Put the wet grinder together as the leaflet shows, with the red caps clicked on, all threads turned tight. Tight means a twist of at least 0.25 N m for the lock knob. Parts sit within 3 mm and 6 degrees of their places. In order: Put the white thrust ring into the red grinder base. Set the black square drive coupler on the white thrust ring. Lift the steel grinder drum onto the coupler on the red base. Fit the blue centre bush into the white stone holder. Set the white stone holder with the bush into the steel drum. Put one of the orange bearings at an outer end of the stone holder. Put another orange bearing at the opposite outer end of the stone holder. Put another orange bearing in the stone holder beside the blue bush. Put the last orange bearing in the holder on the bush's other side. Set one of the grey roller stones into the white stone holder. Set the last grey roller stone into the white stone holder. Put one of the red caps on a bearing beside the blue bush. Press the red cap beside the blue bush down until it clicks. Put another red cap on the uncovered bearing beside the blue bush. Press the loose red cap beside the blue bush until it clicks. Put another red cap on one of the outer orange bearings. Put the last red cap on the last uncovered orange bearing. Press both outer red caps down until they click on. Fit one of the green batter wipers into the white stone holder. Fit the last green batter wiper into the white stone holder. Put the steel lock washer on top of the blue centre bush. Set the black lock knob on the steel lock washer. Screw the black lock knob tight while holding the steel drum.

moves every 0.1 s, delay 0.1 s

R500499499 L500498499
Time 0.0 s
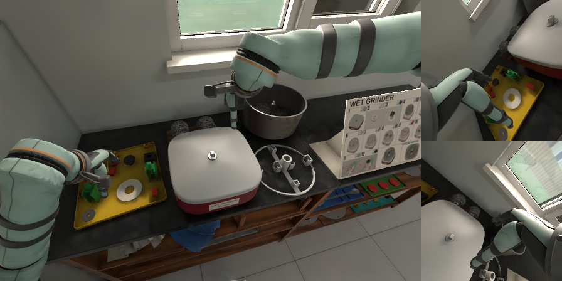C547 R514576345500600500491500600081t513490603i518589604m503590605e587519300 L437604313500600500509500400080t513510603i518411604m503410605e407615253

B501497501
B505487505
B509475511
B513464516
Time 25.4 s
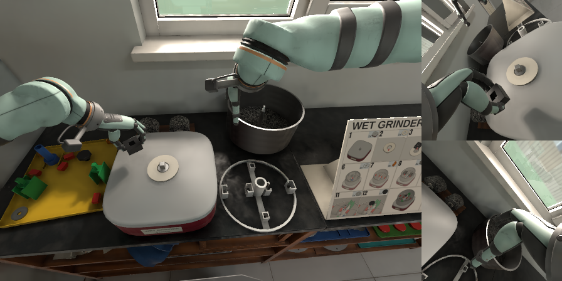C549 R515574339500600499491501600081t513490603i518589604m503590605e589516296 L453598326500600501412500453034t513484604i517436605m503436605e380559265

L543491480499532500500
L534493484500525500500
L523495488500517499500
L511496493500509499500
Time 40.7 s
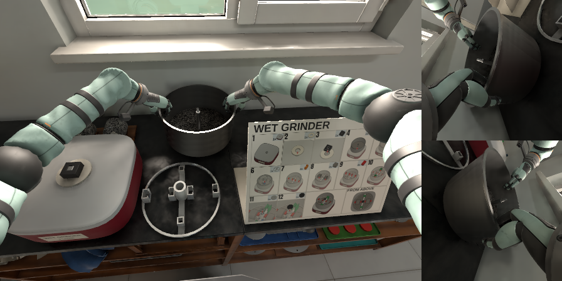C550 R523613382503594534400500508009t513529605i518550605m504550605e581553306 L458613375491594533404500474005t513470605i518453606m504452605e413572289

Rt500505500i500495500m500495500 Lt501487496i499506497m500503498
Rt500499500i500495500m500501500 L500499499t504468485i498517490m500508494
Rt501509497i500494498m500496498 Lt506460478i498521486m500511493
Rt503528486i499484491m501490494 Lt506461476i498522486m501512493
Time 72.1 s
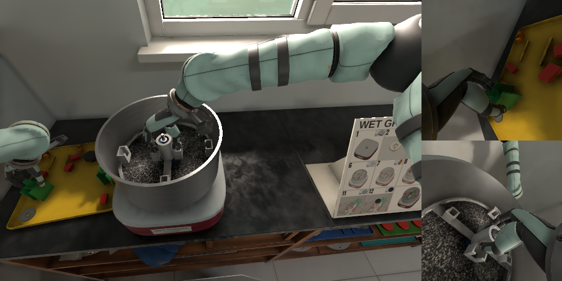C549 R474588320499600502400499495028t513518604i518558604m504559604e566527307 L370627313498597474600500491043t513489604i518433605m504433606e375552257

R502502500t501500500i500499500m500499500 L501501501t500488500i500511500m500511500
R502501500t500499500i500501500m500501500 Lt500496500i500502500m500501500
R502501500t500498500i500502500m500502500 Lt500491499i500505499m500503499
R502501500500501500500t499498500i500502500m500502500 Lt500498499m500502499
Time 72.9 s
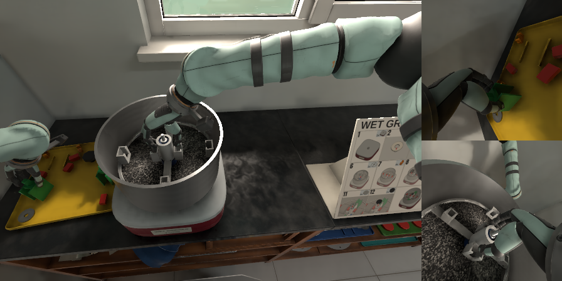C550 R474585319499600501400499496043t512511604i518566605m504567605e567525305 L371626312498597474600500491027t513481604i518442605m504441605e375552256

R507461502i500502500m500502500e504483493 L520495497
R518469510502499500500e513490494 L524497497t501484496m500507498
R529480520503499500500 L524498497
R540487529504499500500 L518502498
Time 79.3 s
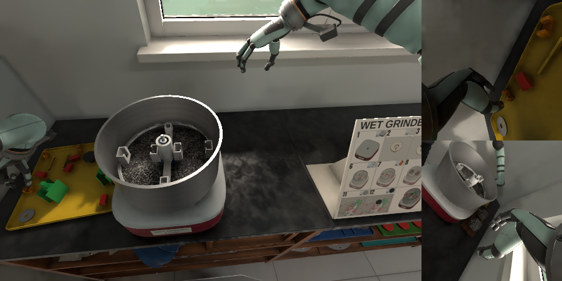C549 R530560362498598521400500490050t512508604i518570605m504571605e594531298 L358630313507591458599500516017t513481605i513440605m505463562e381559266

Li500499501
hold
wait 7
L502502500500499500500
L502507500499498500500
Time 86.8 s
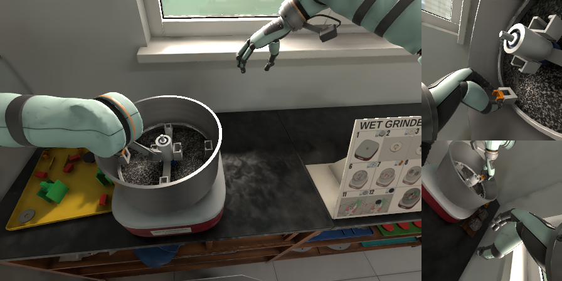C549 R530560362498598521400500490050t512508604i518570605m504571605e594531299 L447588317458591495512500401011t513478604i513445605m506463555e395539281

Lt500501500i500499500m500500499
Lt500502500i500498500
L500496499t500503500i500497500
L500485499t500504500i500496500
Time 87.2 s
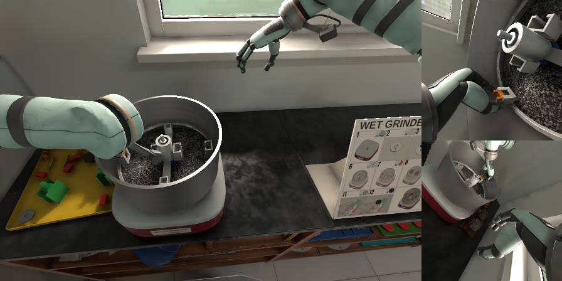C549 R530560362498598521400500490050t512508604i518570605m504571605e594531299 L447588317458591495512500401015t513481604i513443606m506463555e395539281

L500473499t500502500i500496500m500500504
L500462499501499499500m500500505e498479494
L498457500m500500505e498480493
L489465505500498498500m500500504
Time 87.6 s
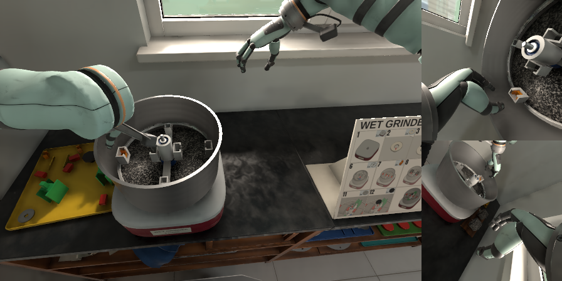C550 R530559362498598521400500490050t512508604i518570605m504571605e594530298 L447576316459591496512501401019t512483604i513439606m506463558e395532279

L479477510500495495500
L467490517502492491500m500500502
L457503522503490489500
L454517523503490489500
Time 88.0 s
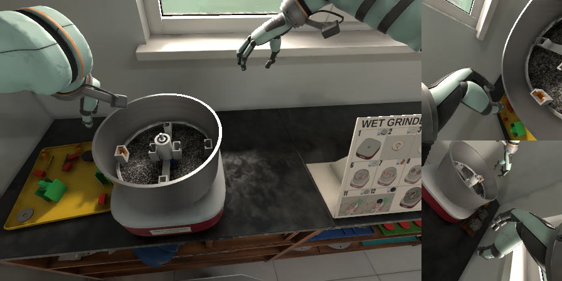C550 R530558361498598521400500490050t512508604i518570605m504571605e594530298 L436568322469595494521500402019t512483604i513439606m506464562e388530272

L456528522503490489500
L457535521504490490500
L457538521505490490500
L457539521505490490500
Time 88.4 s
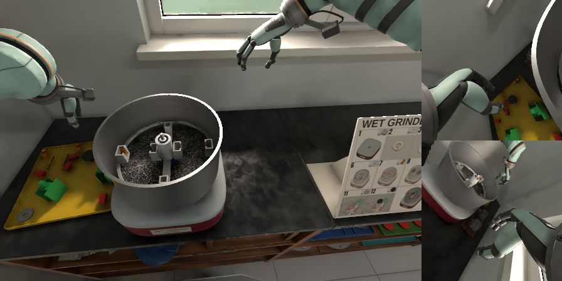C550 R530558361498598521400500490050t512508604i518570605m504571605e594530298 L418581332486599494536500407019t512483604i513439606m506463562e379542262

L458540521505490490500
L460543520506491491500
L462545519506491491500
L464546518506491491500
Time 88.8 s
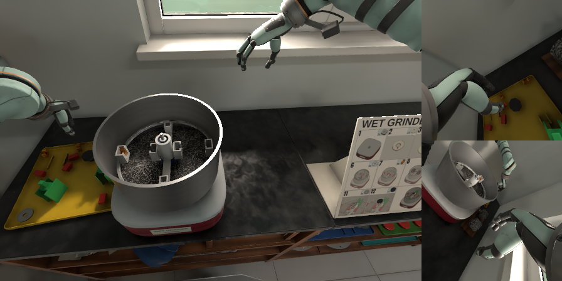C550 R530558361498598521400500490050t512508604i518570605m504571605e594530298 L400599342501600500549500413019t512483604i513439606m506463562e374552255

L465546518506491492500
L466546518506492493500
L470544516506493494500
L479536510505495496500
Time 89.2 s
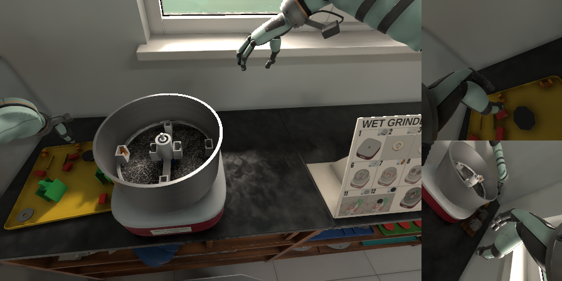C550 R530558361498598521400500490050t512508604i518570605m504571605e594530298 L384619350513599509560499420019t512483604i513439606m506463562e375563255

L490526505503497498500
L498513501
L501503499501499500500
hold
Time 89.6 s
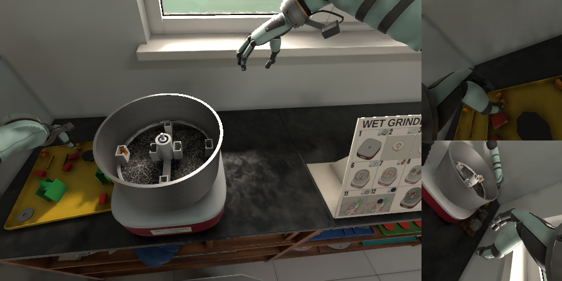C550 R530558361498598521400500490050t512508604i518570605m504571605e594530298 L379629353516598513563500422019t512483604i513439606m506463562e377570256

hold
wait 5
L502498499
hold
hold
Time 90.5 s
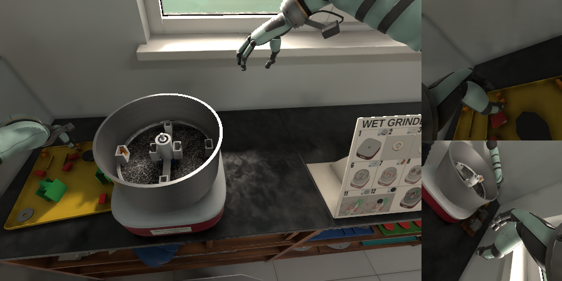C550 R530558361498598521400500490050t512508604i518570605m504571605e594530298 L380629353515598513563500423019t512483604i513439606m506463562e377570256

hold
L500499501498501502500
L500501502496502505500
L501503501496502504500
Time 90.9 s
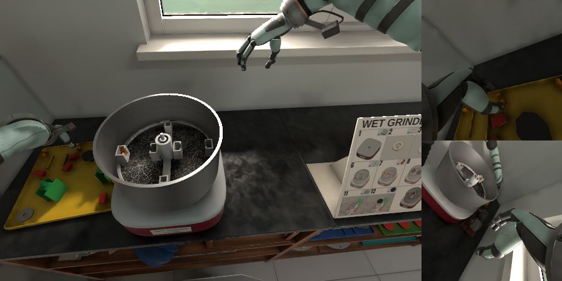C550 R530558361498598521400500490050t512508604i518570605m504571605e594530298 L379629353514598511563500422019t512483604i513439606m506463562e378570257

L501504500
L500508499
L500511498
L501507498
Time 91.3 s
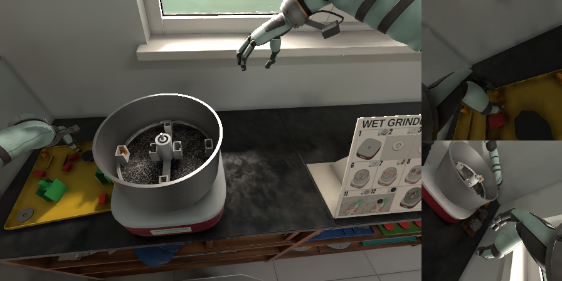C550 R530559361498598521400500490050t512508604i518570605m504571605e594530298 L379633353511599508561499421019t512483604i513439606m506463562e379572258

hold
hold
hold
L500499499t500496501i500506500
L500500499
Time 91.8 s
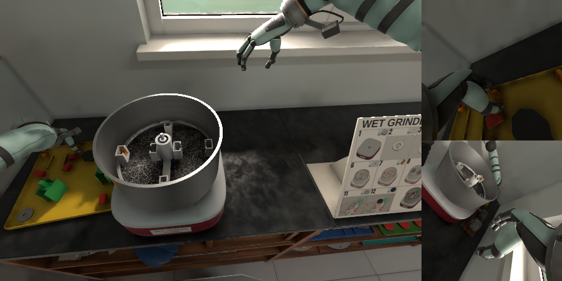C550 R530558361498598521400500490050t512508604i518570605m504571605e594530298 L379635353511599508562499421018t512482604i513440606m506463562e379573259

Lt500496500i500506500
Lt500494500i500505500
Lt500496500i500503500
Lt501495499i501505499
Lt501492498i501509497m500500498
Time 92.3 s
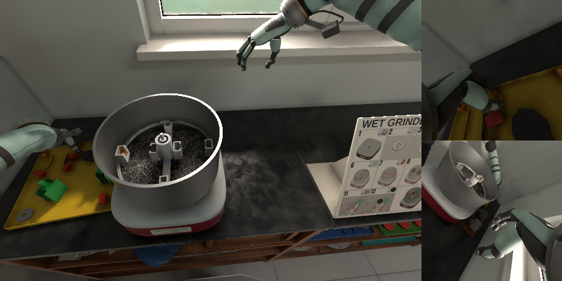C550 R530558361498598521400500490050t512508604i518570605m504571605e594530298 L379635353511599508562499421011t513478605i513444606m506463562e379573259

L501497499t501489497i502512496m500500497
L501486499
L503473498t501487497i502512497m500500497
L512462496500501500500m500500497
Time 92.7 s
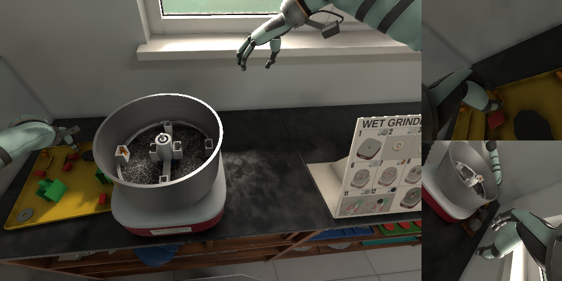C550 R530559361498598521400500490050t512508604i518570605m504571605e594530298 L379631353511599508562500421010t513478605i513446605m506463559e379572258

L522456493500503500500
L533454491500505500500m500500497
L540453489500505500500
L542453488500506499500
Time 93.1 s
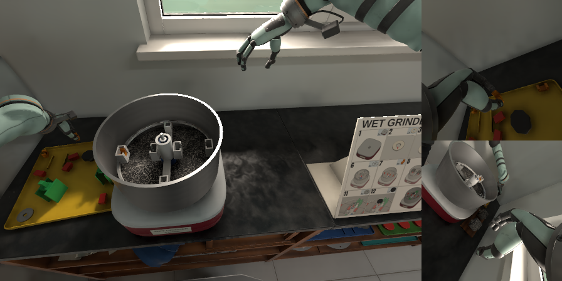C550 R530558361498598521400500490050t512508604i518570605m504571605e594530298 L390613350511599508558500418010t513477605i514446606m506463556e376564256

L543453488499506499500i501512496m500500498
L543453488499506500500
L543453487500506500500
L543453487500506499500m500499499e507479512
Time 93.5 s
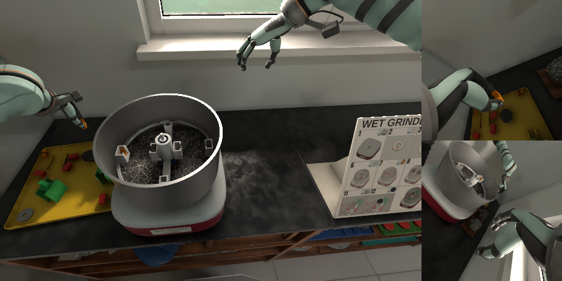C550 R530559361498598521400500490050t512508604i518570605m504571605e594530298 L408593346512599507550500414010t513477605i513446605m506463554e376556257

L543453488499506499500
L544453488499506499500
L544456488499506500500
L544463488500506500500
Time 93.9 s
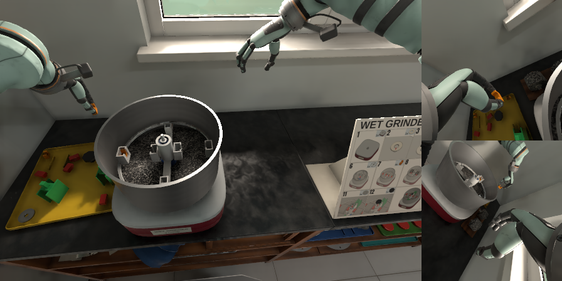C549 R530560362498598521400500490050t512508604i518570605m504571605e594530299 L427575341513599506543500410010t513477605i513446605m506462553e379547264

L546472487500506499500
L551484485499507499500
L556493484500508500500
L559498483500508500500
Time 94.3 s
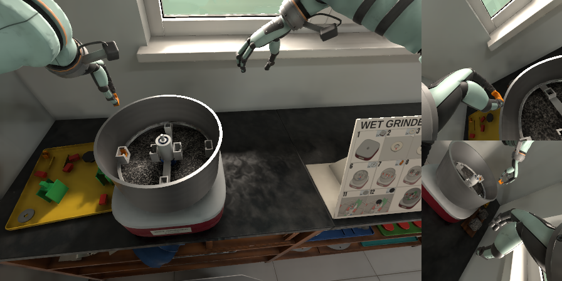C549 R530559362498598521400500490050t512508604i518570605m504571605e594530298 L448565336513599504534500406010t513477605i513446605m506462553e386540272

L561499482500508499500
L560499483500508499500e538496528
L560499483500508500500e539495526
L559499483500508500500e544495524
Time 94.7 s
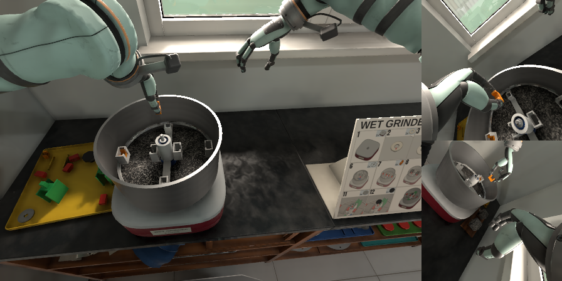C550 R530559362498598521400500490050t512508604i518570605m504571605e594530298 L475565329514599503522500402010t513477605i513446605m506462553e400536284

L556500483500508499500
L546503486499507499500
L533509489500505499500
L518522493
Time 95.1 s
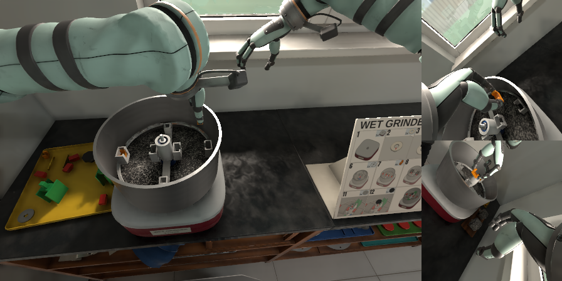C549 R530559362498598521400500490050t512508604i518570605m504571605e593530298 L497567323514599501512499401010t513477605i513446605m506462553e418533293

L507533496500501499500
L501532498e499528504
L499525499e500526503
L499514499
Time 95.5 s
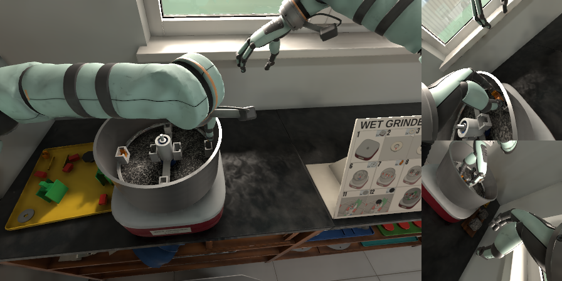C550 R530559362498598521400500490050t512508604i518570605m504571605e594530298 L501580322514599501510499401010t513477605i513446605m506462553e422541295

hold
hold
hold
hold
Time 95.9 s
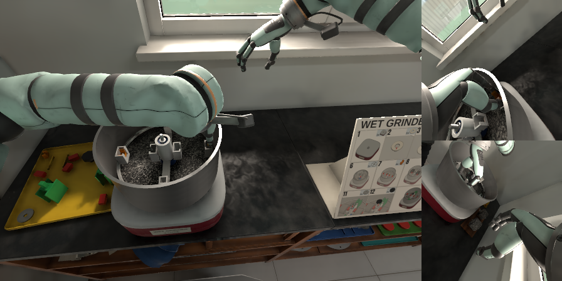C550 R530559362498598521400500490050t512508604i518570605m504571605e594530298 L501582321514599501510499401010t513477605i513446605m506462553e422544296

hold
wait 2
L497499499
hold
hold
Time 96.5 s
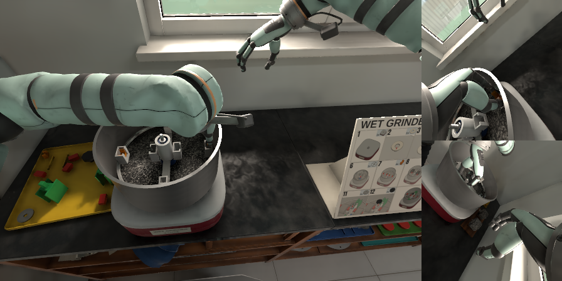C550 R530559362498598521400500490050t512508604i518570605m504571605e593530298 L500582322514599501510499401010t513477605i513446605m506462553e422544296

hold
hold
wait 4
L499502499501500500500
L499506499502499500500
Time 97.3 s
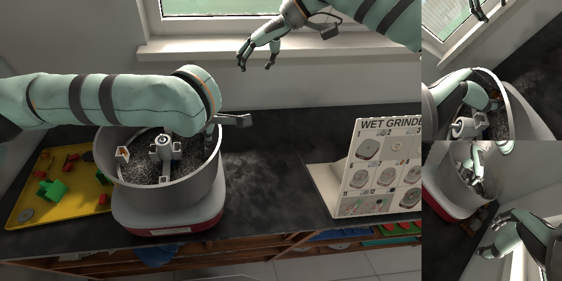C550 R530559362498598521400500490050t512508604i518570605m504571605e594530298 L500582322514599501510499401010t513477605i513446605m506462553e422544295

L499507499
L500507499
L500505498
hold
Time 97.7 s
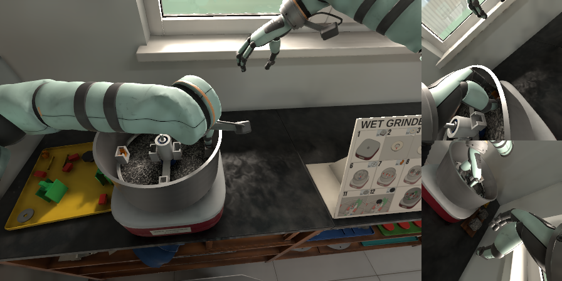C550 R530559362498598521400500490050t512508604i518570605m504571605e594530298 L500586322514599502511501401010t513477605i513446605m506462553e422547296

L499499499
hold
hold
L499500499t500491498i501509498
L499501498t500497499i500503499
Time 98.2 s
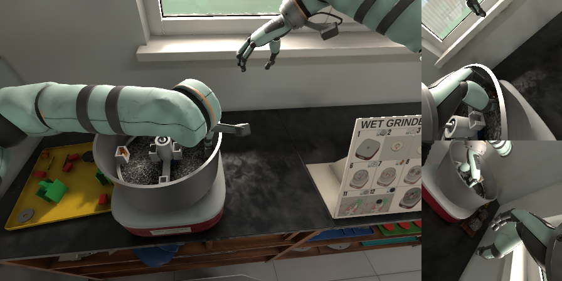C550 R530559362498598521400500490050t512508604i518570605m504571605e594530298 L500587322514599502511501401010t513477605i513446605m506462553e422547296

Lt500501500i500499500
Lt500501500i500499500
Lt500502500i500498500
L499497499t500502500i500498500
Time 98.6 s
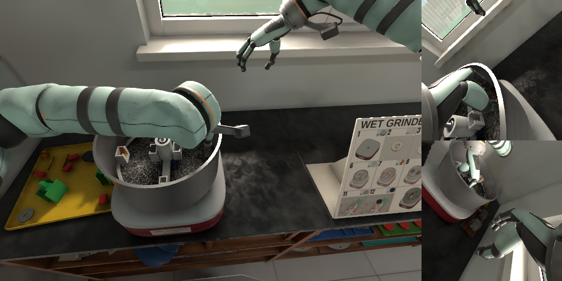C550 R530559362498598521400500490050t512508604i518570605m504571605e594530298 L500587322514599502511501401013t512479605i512444606m506462553e422548296

L500486499t500505500i500494500m500500501
L500473499t500504500i500495500m500501505
L498463499t500502500m500500505
L496458499m500500505
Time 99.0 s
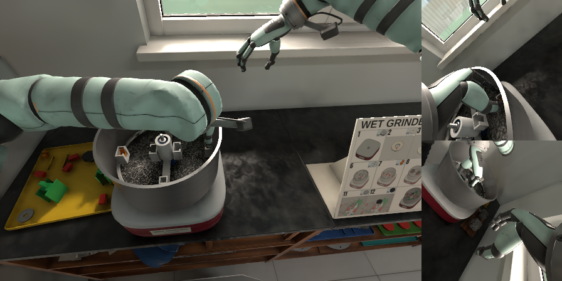C550 R530559362498598521400500490050t512508604i518570605m504571605e594530298 L500582322514599502511501401019t512483605i512439606m506463554e422543295

L487466501500499501500m499500505
L476479503500498502500e483493493
L461490506499498503500
L449496508499497505500i500501500
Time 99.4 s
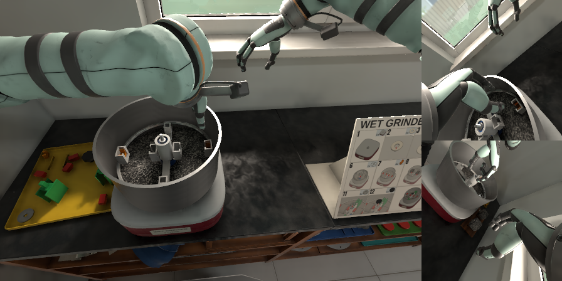C550 R530559362498598521400500490050t512508604i518570605m504571605e593530298 L494568323513599503512501401020t512483605i512438606m505463561e417534293

L442498509499496506500m500500501
L440498509499496506500e461506478
L441499509499496506500e464509477
L441499509499496506500e467510476
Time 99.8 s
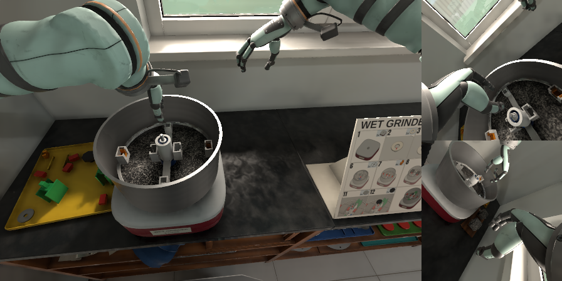C550 R530559362498598521400500490050t512508604i518570605m504571605e594530298 L471567327505600501517500401019t512483605i513438606m505463562e401535284

L440498510499496506500
L441499510499496507500
L443503509499496507500
L446509509499496506500
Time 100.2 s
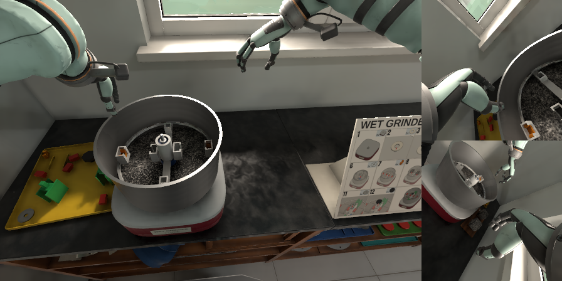C550 R530559362498598521400500490050t512508604i518570605m504571605e594530298 L444567332496600500523500403019t512483605i513439606m505463562e387538272

L449519508499496505500
L451529508499496505500
L453534508499497505500
L454535507499497505500
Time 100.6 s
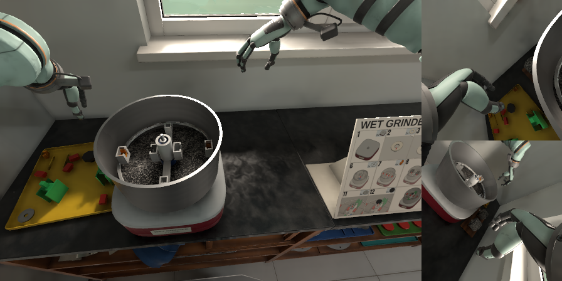C550 R530559362498598521400500490050t512508604i518570605m504571605e594530298 L421576336489599497528500404019t512483605i513439606m505463562e379543262

L453535507499496505500
L453535507499496505500
L453535508498497505500
L454535508499497505500
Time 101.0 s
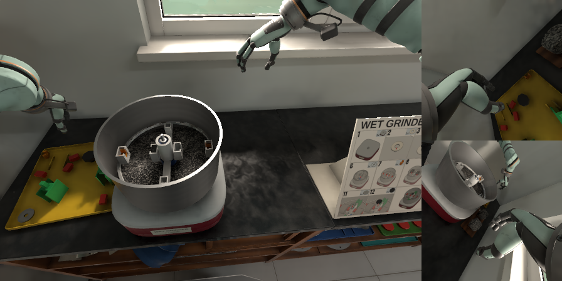C550 R530559362498598521400500490050t512508604i518570605m504571605e594530298 L399592339482598494533500406019t512483605i513439606m505463562e375550256

L454536508499497505500
L454536508499497505500
L453535508499497504500
L454535508499497504500
